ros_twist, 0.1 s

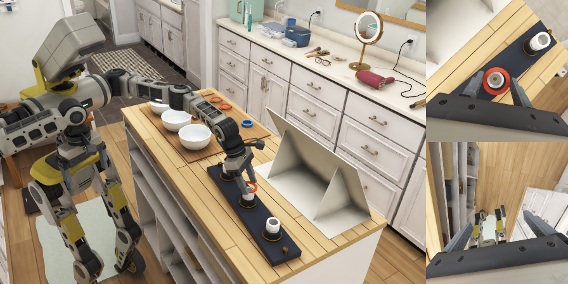R 360 -161 211, 0 0 -100, 0 -100 0, 110. L 702 195 107, 41 6 -91, 16 -99 1, 57. Base. Camera 1164 -606 881, -51 66 -55, 79 61 0

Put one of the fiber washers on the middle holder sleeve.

right_twist: {linear: {x: 0.000, y: 0.000, z: 0.000}, angular: {x: 0.00, y: 0.00, z: 0.00}}
right_gripper: {position: 0.110}
left_twist: {linear: {x: 0.000, y: 0.000, z: 0.000}, angular: {x: 0.00, y: 0.00, z: 0.00}}
left_gripper: {position: 0.046}
cmd_vel: {linear: {x: 0.000, y: 0.000}, angular: {z: 0.00}}
